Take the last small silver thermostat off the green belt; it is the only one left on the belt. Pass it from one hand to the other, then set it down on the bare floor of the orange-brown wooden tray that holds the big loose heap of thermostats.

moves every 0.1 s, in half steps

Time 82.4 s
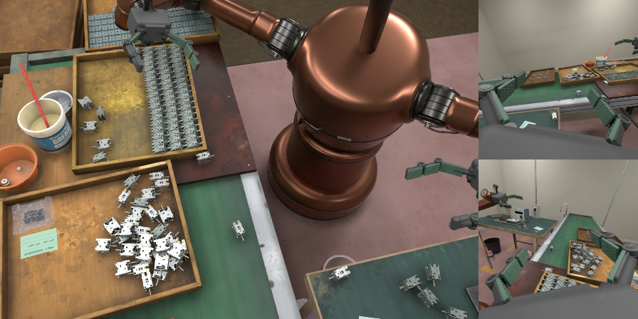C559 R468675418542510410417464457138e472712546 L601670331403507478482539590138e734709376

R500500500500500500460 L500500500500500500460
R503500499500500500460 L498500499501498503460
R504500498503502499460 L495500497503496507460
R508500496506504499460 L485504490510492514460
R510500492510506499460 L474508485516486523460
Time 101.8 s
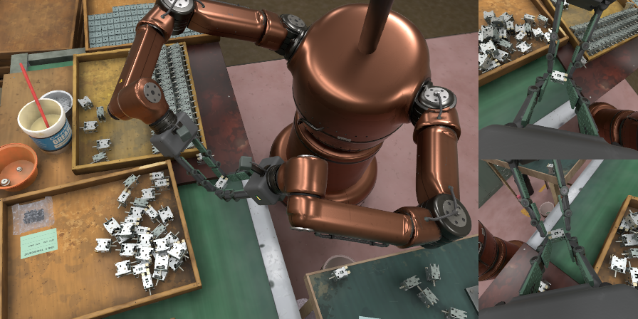C559 R494718366559573465449500414035e464678476 L505716360445577533551500586047e621699330

hold
hold
L509490494500500500519
L524472485
R497492501500502500500 L547452473
R487480501500504500500 L569440462
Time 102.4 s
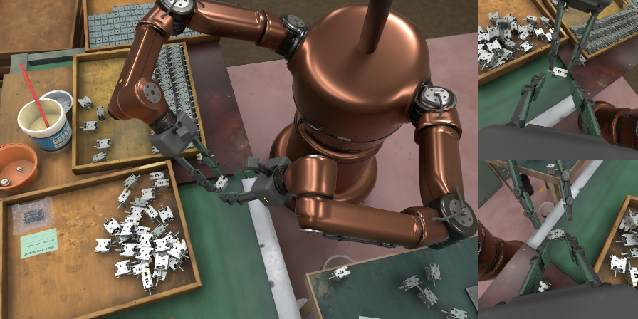C559 R494717366559573465449500414035e464678476 L509711357445577533551500586065e623698330

R469464499500512500500 L579440457
R446446495500524500500 L580446455
R426438492500534500500 L566456462
R411438489500542500500 L549466473
R406448486500544500500 L530480484
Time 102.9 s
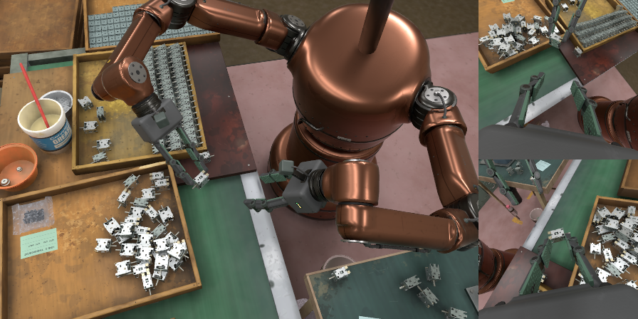C559 R481706365551573454433500426035e465675479 L523701349445577533551500586066e635694328

R403458483500546500500 L514490493
R401468482499546502500
R401476482499546502500
R401484482499546502500
R402492481500546500500
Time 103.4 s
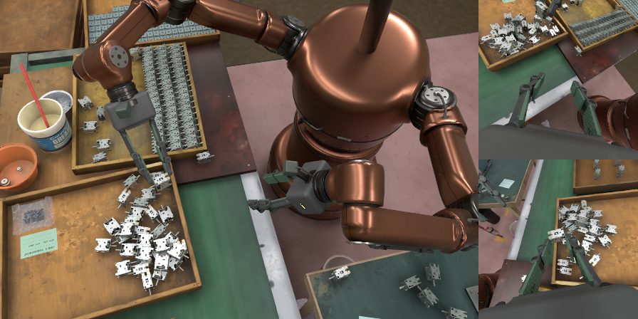C559 R460701361533573440412500452035e465673481 L524701349445577533551500586066e636694328

R402498481500548500500
R402504481499548502500
R405512480499546502500
R405518480499546502500
R405526480500546500500e500506486
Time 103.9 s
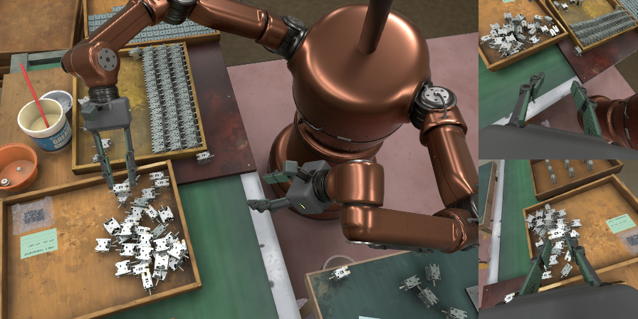C559 R439703356511573433401501484035e466672480 L524701349445577533551500586066e636694328

R407532481500546500500e499508483
R408542482499546502500e498510482
R410552481499546502500
R416562482499546502500
R426572484501542503500
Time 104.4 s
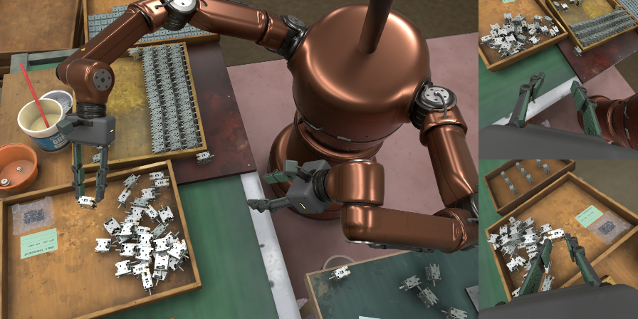C559 R420713352489573433401501517035e466674476 L524701349445577533551500586066e636694328

R443576488501536503500
R460572492500524500500
R476558496
R487544498
R496526499
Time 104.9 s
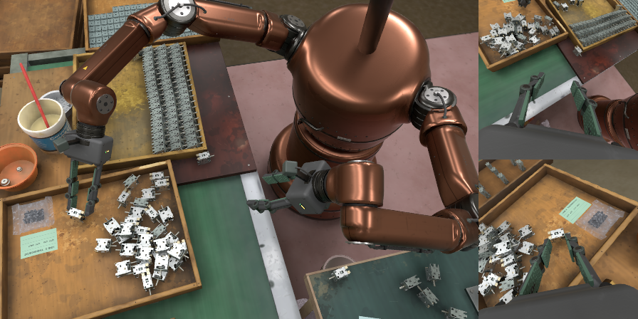C559 R413727351480573435405501530035e465677472 L524701349445577533551500586066e636694328

hold
R502502501
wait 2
R500500500
R502506501
R502510501
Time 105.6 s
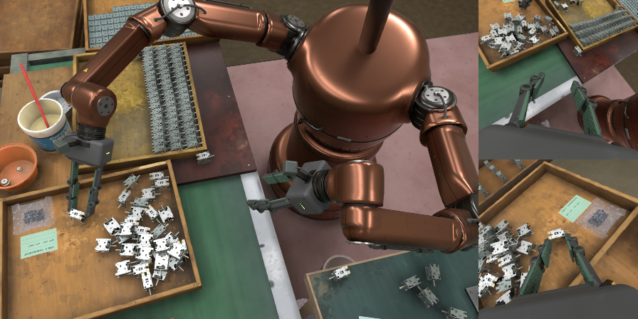C559 R413728351480573435405501530035e465678472 L524701349445577533551500586066e636694328

R502514501
R500512500
R500512500
R502514501
R502498501
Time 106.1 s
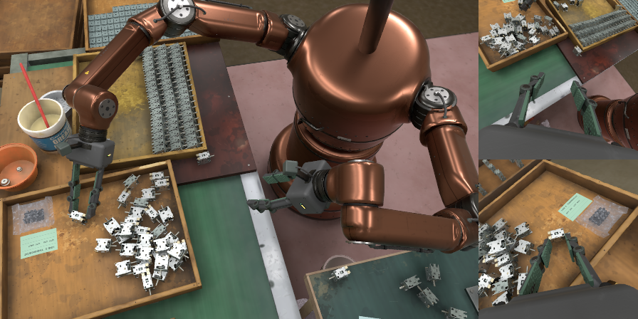C559 R413730351479573435405500530035e465678473 L524701349445577533551500586066e636694328

hold
hold
hold
hold
hold
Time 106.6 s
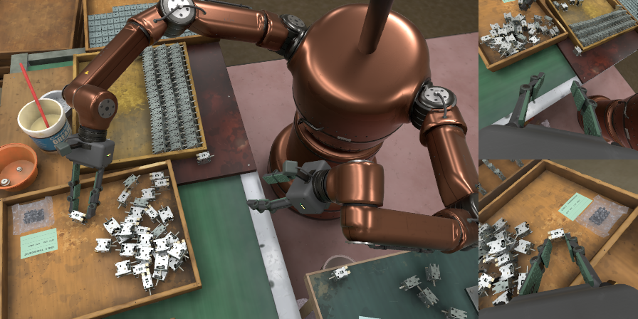C559 R413730351480573435405500530035e465678472 L524701349445577533551500586066e636694328

R500498500500500500512
hold
hold
hold
R501498503500500500509
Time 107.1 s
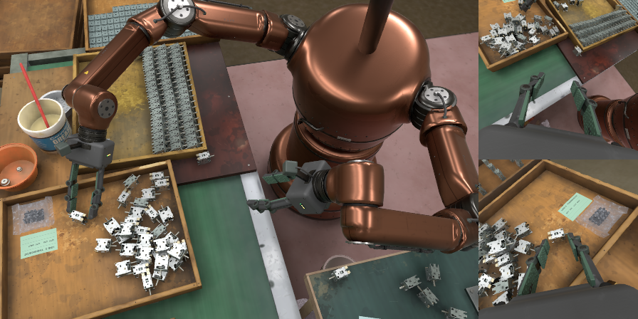C559 R413730351480573435405500530048e465678472 L524701349445577533551500586066e636694328

R503488507
R506474513
R509448526
R512424537499500502520
R514408543
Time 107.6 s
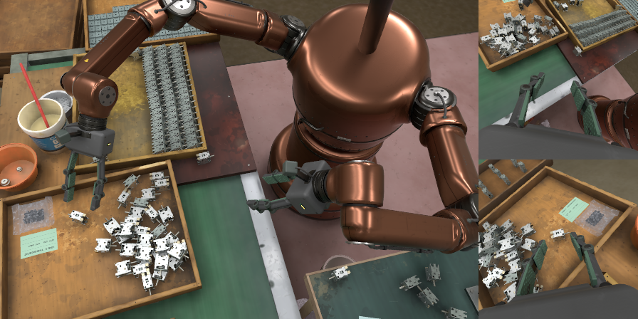C559 R414721355479573435405500530063e465675476 L524701349445577533551500586066e636694328

R516400549
R517400547
R515406546
R512424537
R508446527
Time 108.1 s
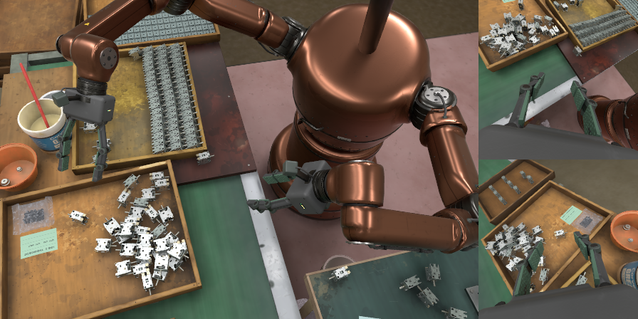C559 R417702364479573435405500530076e467668485 L524701349445577533551500586066e636694328

R504470515
hold
hold
hold
hold
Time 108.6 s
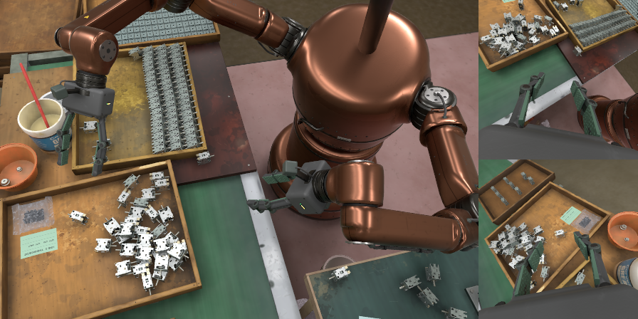C559 R417700366479573435405500530076e468667486 L524701349445577533551500586066e636694328

hold
hold
hold
hold
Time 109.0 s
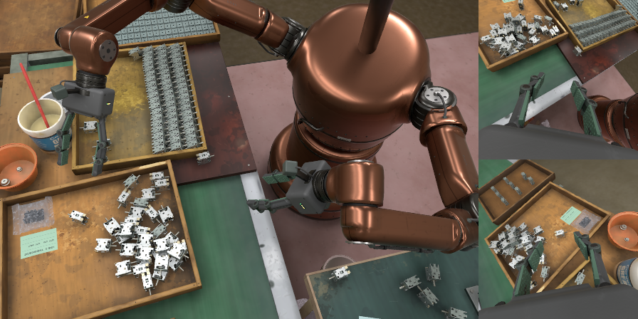C559 R417700366479573435405500530076e468667486 L524701349445577533551500586066e636694328

hold
R502498501
hold
hold
hold
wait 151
done
